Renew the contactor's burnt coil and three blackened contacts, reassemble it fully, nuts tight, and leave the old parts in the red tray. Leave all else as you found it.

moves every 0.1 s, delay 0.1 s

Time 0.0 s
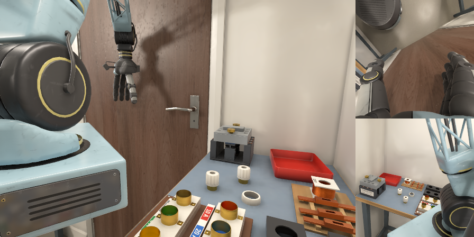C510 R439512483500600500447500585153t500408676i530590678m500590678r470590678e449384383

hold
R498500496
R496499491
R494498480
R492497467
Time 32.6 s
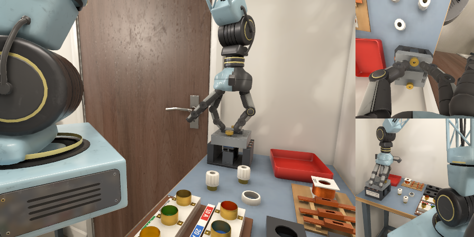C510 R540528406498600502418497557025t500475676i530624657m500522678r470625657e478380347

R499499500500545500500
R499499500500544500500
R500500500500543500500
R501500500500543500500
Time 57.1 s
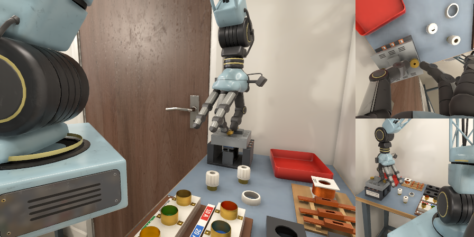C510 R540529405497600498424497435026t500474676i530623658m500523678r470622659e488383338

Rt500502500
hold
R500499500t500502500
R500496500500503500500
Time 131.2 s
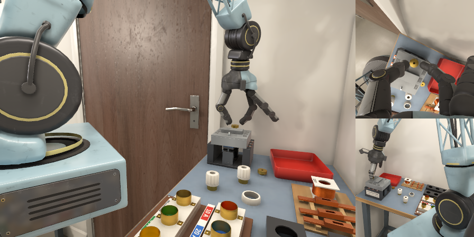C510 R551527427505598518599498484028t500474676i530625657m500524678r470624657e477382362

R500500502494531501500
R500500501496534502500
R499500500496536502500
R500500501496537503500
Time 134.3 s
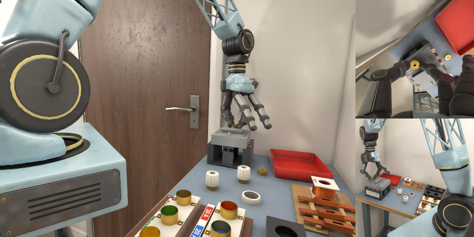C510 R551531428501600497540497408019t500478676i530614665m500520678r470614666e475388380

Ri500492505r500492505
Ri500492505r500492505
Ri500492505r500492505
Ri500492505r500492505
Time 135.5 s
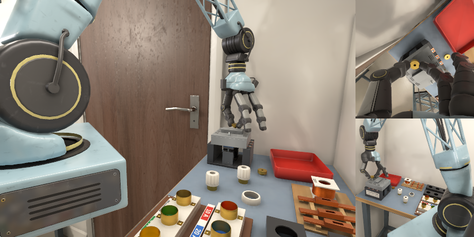C510 R551529427501600497540497408019t500478676i530598675m500520678r470594676e475387379

R500494500
R500494500
R500496500
R500498500
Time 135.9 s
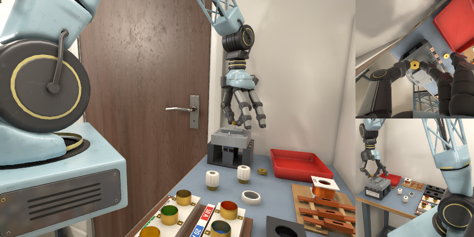C510 R551527427501600497540497408019t500478676i530596676m500520678r470594676e474387378

hold
hold
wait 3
R500498495500496500500
R501496490500489500500
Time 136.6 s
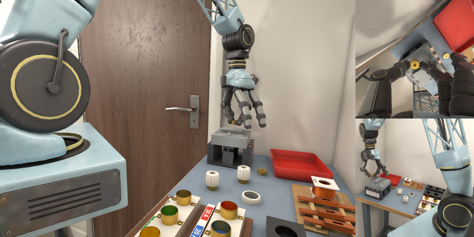C510 R551526426501600497544497410019t500478676i530596676m500520678r470594676e474386377

R502495480500479500500
R502496473500470500500
R503497469500466500500
R502498467500464500500
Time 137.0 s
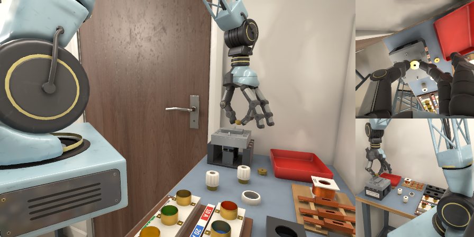C510 R552525415503600498578497438019t500478676i530596676m500520678r470594676e474383369

R503500468500464500500
R503501468500465501500
R503503472500468501500
R502504477500473500500
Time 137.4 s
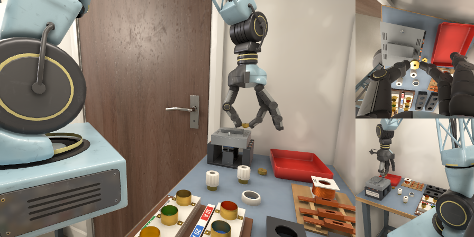C510 R553526402503600500599497483019t500478676i530596676m500520678r470594676e475381360

R501503483499481500500
R501502489499488500500
R501503490500489500500
R501505488500486500500
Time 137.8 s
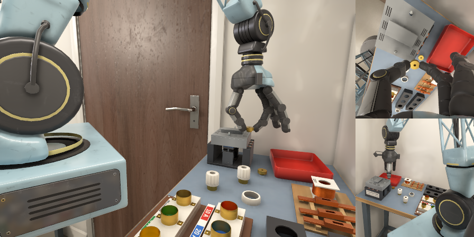C510 R554527398503600500600497502019t500478676i530596676m500520678r470594676e475381357

R502509481500479500500
R503516474500471501500
R503522469500466501500
R503525469500465500500
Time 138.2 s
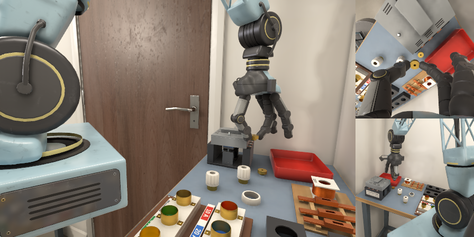C510 R555534387502600501591498540019t500478676i530596676m500520678r470594676e480381353

R503528470500465500500
R503530470500467500500
R502531477500475500500
R501531488500486500500
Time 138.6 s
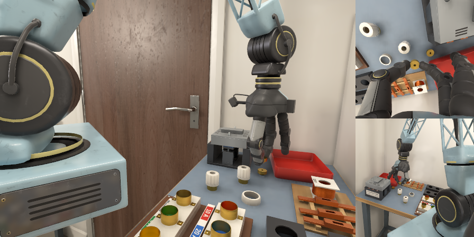C510 R556548375501600502562498579019t500478676i530596676m500520678r470594676e490385349

R500527497
R500520499
R499513499500500499500
R500510500
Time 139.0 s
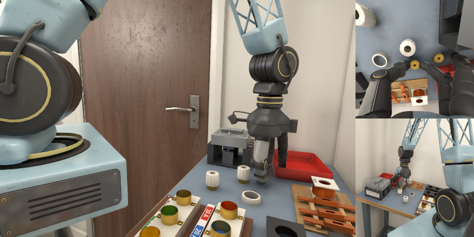C510 R556556374501600502560498580019t500478676i530596676m500520678r470594676e497388350

R500507501
hold
hold
Rt500513495i500499500
Rt500506498m500490497
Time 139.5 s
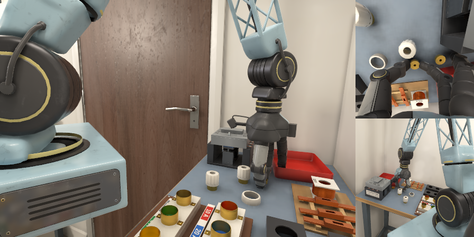C510 R556557375501600502560498580019t500478675i530595676m500520678r470594676e498389351

Rt500499500i500501500m500500501
Ri500501500m500501500
Rt500499500
Rt500499500m500500499
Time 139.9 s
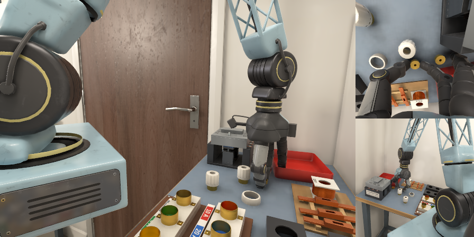C510 R556557375501600502560498580023t500477675i530596676m500523679r470594676e498389351

Rt500497500i500502499m500500499r500502499
Rt500495500m500503499
Rt500494500
Rt500494501
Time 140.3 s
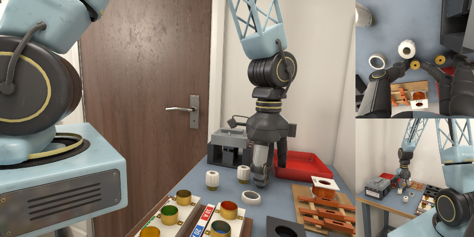C510 R556557375501600502560498580026t500475675i530597676m500524678r470595675e498389351

Rt500495501m500501500
hold
hold
R500495499
R500487500
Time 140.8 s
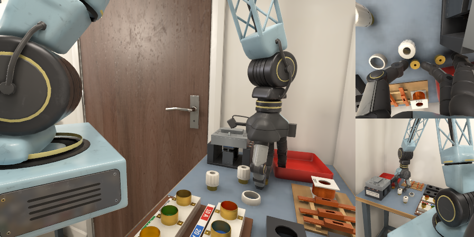C510 R556556374501600502560498580033t500470676i530598675m500526678r470596675e498389351

R499475504500499500500t500501500i500510494r500511495
R498465508t500498500i500516491m500503500r500515492
R496460514500498500500i500516490r500520488
R495461519500497500500i500514490m500503500r500518488
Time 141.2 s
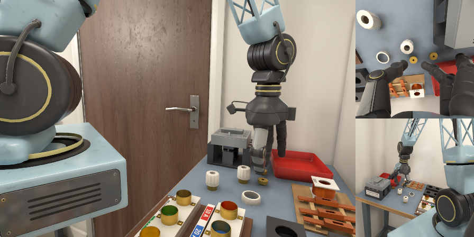C510 R555543378502600502559497581035t500469676i530613667m500528678r470610668e487383348

R496467520i500510491r500514490
R497475517500498501500i500512490r500508494
R497484513r500503497
R498491510500499500500i500508493
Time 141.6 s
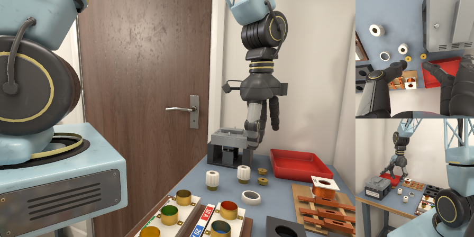C510 R553532385501600502556498583038t500468676i530622660m500529678r470623658e479380348

R498493510500499500500i500503497r500502498
R497492512500498500500r500505496
R496491515500498500500
R495492517500498500500r500502498
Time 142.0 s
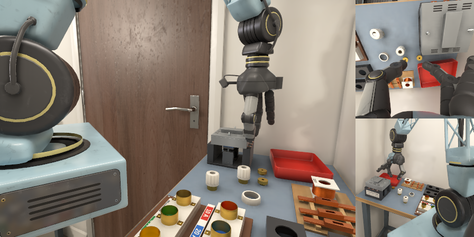C510 R552528392501600502554498584038t500468676i530625657m500529678r470625657e477380349

R497494513
R498496510500499500500
R496496515500498500500
R494496523500497500500
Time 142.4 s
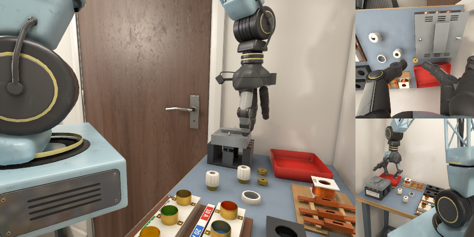C510 R550526398501600502552498586038t500468676i530625657m500529678r470625657e476379350

R492497532500496500500
R491498537500495500500
R492499535500496500500
R493500528500496501500
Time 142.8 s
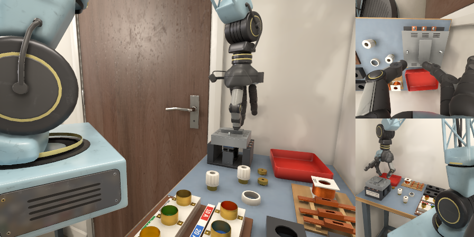C510 R546525412501600501546498589038t500468676i530625657m500529678r470625657e477381355

R496500519
R498500511501499500500
hold
R499500501
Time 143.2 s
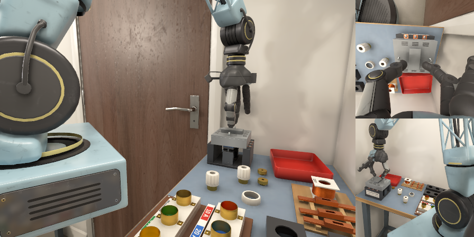C510 R545525417501600502545498590038t500468676i530625657m500529678r470625657e478381357

hold
hold
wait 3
R500504500
R501507500
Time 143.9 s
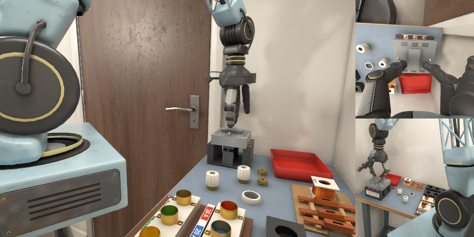C510 R545526417501600502545498589038t500468676i530625657m500529678r470625657e478381357

R501511500500499500500
R500513499
R500511499
R500506500
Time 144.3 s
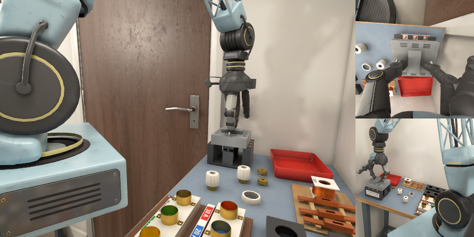C510 R546531416501600502544498590038t500468676i530625657m500529678r470625657e481383358

hold
R500501500
Rt500502500m500499500
Rt500505500m500496500
hold
Rt500505500m500496500
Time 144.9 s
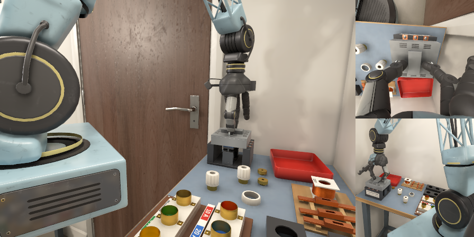C510 R546531416501600502544498590034t500470676i530625657m500527678r470625657e481383359

Rt500499500m500496500
Rt500508498i500497503m500488497r500497502
Rt500517494i500493506m500476490r500493506
Rt500525490i500493506m500466484r500493506
Ri500492506r500492506
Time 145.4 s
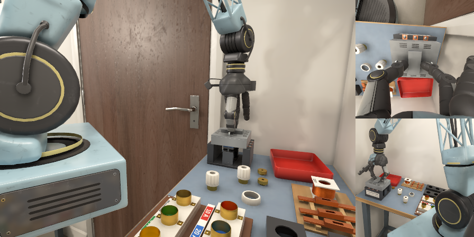C510 R546531416501600502544498590028t500473675i530619662m500524677r470619661e481383359

Rt500524491i500492506m500467485r500492506
Ri500492506r500492506
Ri500492505r500492505
Ri500492505m500466485r500492505
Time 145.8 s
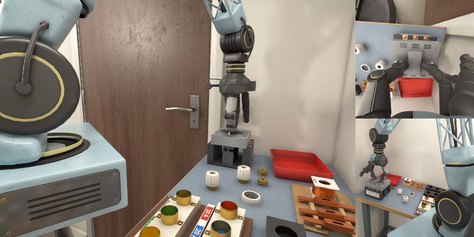C510 R546531416501600502544498590027t500473675i530610668m500524677r470610668e481383359

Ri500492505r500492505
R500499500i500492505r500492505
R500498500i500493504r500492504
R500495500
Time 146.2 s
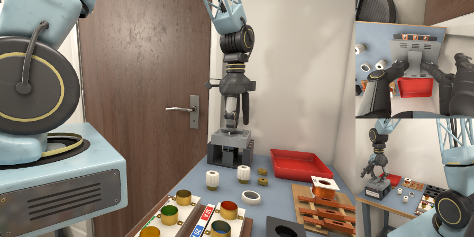C510 R546531416501600502544498590027t500474675i530601674m500524677r470600674e481383359

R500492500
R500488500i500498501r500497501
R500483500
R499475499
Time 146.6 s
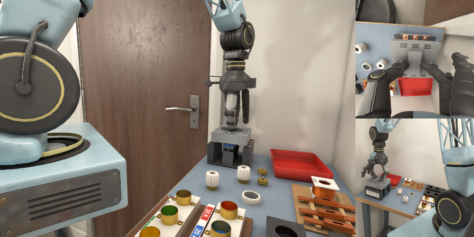C510 R546527417501600502544498590014t500479674i530598675m500515675r470596676e478382357

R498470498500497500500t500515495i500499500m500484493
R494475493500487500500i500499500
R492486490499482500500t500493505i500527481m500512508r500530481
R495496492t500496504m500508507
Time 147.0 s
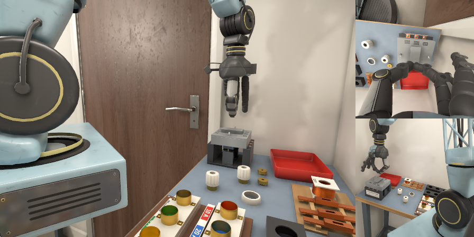C510 R543516414501600502530498595000t500486673i530602673m500505672r470601673e472378352

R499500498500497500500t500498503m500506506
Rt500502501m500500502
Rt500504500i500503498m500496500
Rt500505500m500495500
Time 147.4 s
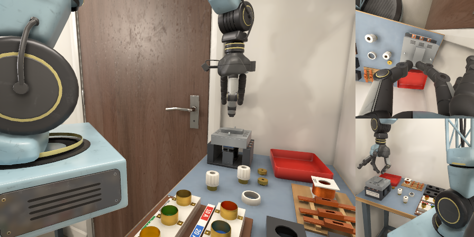C510 R543516413501600502527497596004t500484676i530624657m500511678r470623658e471378351

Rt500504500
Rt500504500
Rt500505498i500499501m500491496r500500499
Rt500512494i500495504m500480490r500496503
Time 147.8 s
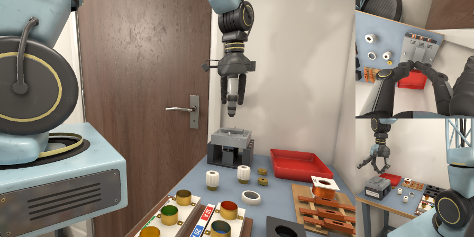C510 R543516413501600502527498596000t500488676i530625657m500508678r470623658e471378351

Rt500506497i500492507m500489495r500489509
Rt500502499i500492506m500495498r500491507
Rt500501499i500493506m500496498r500497502
R501504501500502500500t500498499i500497502m500500499r500503498
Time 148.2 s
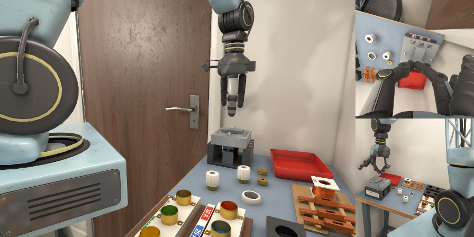C510 R543516413501600502527498596000t500488676i530616664m500507678r470610669e471378351

R502509502500505500500t500489500i500504497m500511500r500510493
R504515504500509500500t500482501i500505496m500521501r500509493
R505520506500512500500t500482501i500511491m500521501
R505518506500511500500r500508493
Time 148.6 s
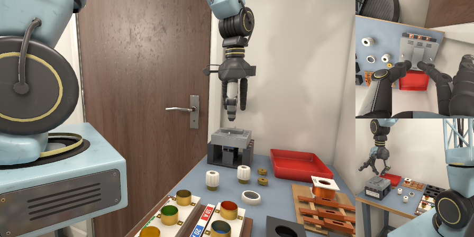C510 R545522415501600502539498592027t500474676i530620661m500524678r470618663e475380355

R504512505500507500500
R502505503
R500502502t500499500
hold
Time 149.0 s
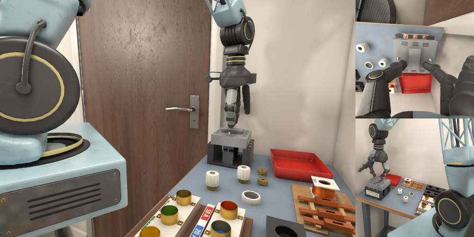C510 R546526417501600502544498590039t500468676i530623658m500530678r470624657e478382357

hold
R500499499500501500500
hold
R500500500
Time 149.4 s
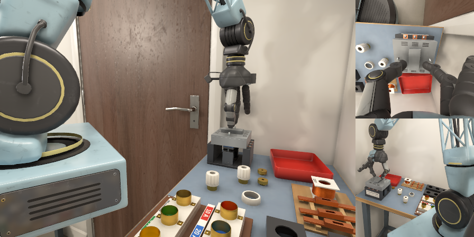C510 R546526417501600502545498589039t500468676i530623658m500530678r470624657e478381357

hold
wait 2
R500503500
R500507500
R500511500
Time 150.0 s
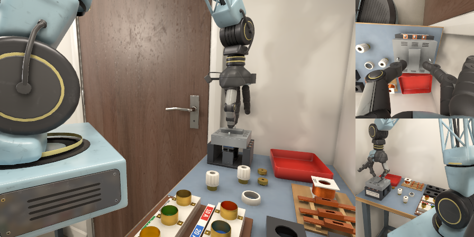C510 R546527417501600502545498589039t500468676i530624658m500530678r470624657e479382358

R500513500
R500511500
R500507500
hold
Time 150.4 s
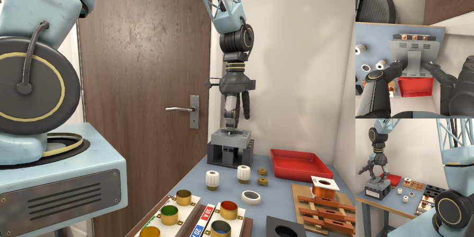C510 R546531417501600502545498589039t500468676i530624658m500530678r470624657e481383359

hold
Rt500502500i500501499m500497500
Rt500505500m500494500
hold
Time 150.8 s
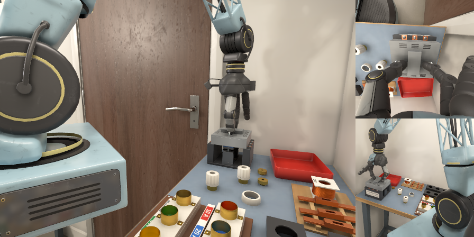C510 R546531417501600501545498589034t500469676i530623659m500527678r470624657e481383359

Rt500505500m500494500
Rt500502500m500499500
Rt500509497i500500499m500486495r500497502
Rt500517494i500497503m500473489r500493506
Rt500524491i500493505m500464483r500492506
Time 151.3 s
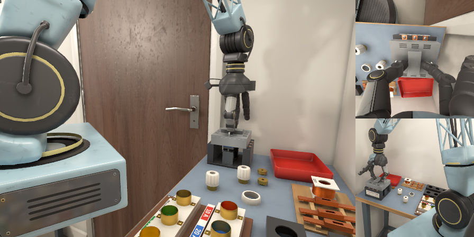C510 R546531417501600501545498589028t500472675i530619662m500523678r470620661e481383359

Ri500493506r500492506
Rt500524491i500492506r500492506
Ri500492505r500492505
Ri500492505r500492505
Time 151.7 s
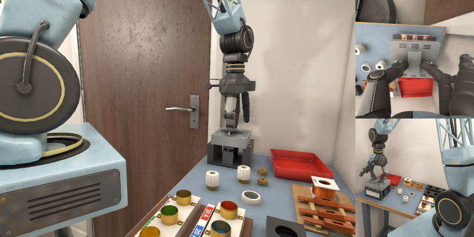C510 R546531417501600501545498589027t500472675i530609669m500523678r470610668e481383359

Ri500493504r500492505
Ri500492505r500492505
R500500500i500493504r500492504
Rr500491504
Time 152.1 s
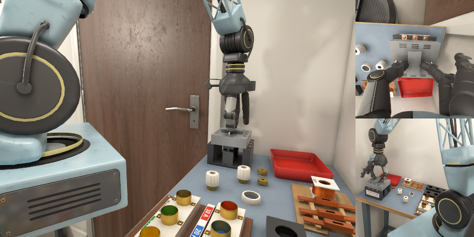C510 R546531417501600501545498589027t500473675i530601674m500523678r470600673e481383359

R500499500m500465483r500493504
R500498500i500498501
R500496500
R500495499
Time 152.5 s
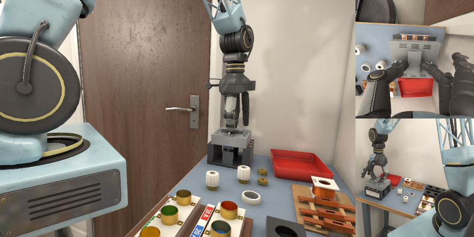C510 R546530417501600502545498589027t500473675i530599675m500523678r470595676e481383359

R500495499
R500496500
hold
hold
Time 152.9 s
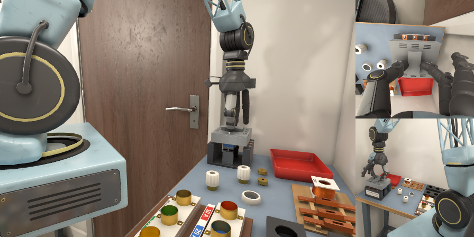C510 R546529417501600502545498589027t500473675i530599675m500523678r470595676e480382358

hold
hold
R500499500
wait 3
R500496500
R500492500
R500485499
R500479499500499500500
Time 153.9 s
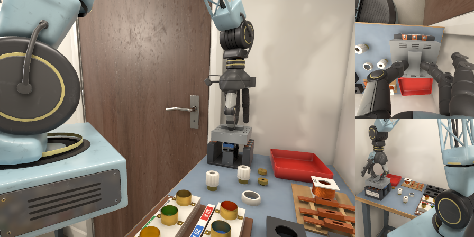C510 R546527417501600502545498589027t500473675i530599675m500523678r470595676e478382357

R499474498500497500500
R496473496500492500500
R491482489500480500500
R485493481500469501500
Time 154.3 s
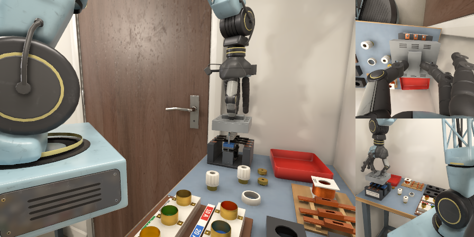C510 R545517415501600502536497593027t500473675i530599675m500523678r470595676e471378352

R483500477499463501500
R482501477499462500500
R481502477499461500500
R481502477499461501500
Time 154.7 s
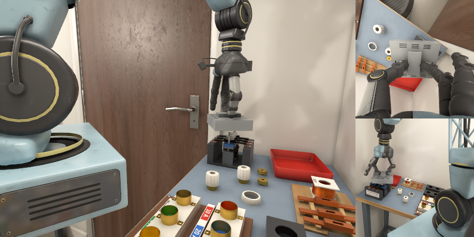C510 R536516405500600502475498597027t500473675i530599675m500523678r470595676e465376346

R482503477500461501500
R482505478500462500500
R484508481499467500500
R487511485499473500500
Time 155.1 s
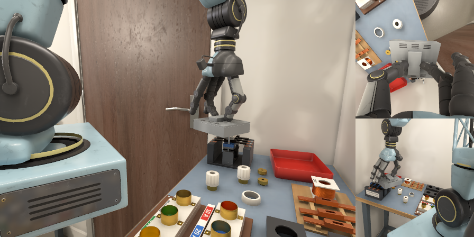C510 R528519395499600501429498570027t500473675i530599675m500523678r470595676e458374342

R492512490499482500500
R495510494500490500500
R497511497500494501500
R498514497500495501500
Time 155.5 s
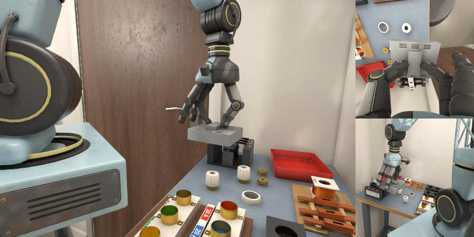C510 R526523393499600501417499555027t500473675i530599675m500523678r470595676e459375342

R497517496500494500500
R496517496500493500500
R498513497500495500500
R499511498500497500500
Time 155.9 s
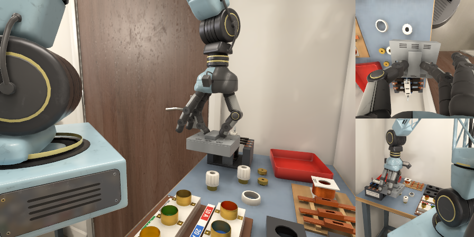C510 R525531391498600501412498547027t500473675i530599675m500523678r470595676e464376343

R499516498500498500500
R499523499500498499500
R500527499
R499526500
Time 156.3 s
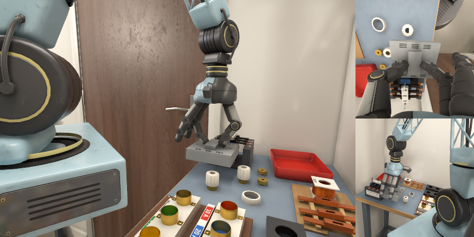C510 R524538390499600501411499545027t500473675i530599675m500523678r470595676e472378346

R499519500
R500511500
R500504500500500500500
R500501500
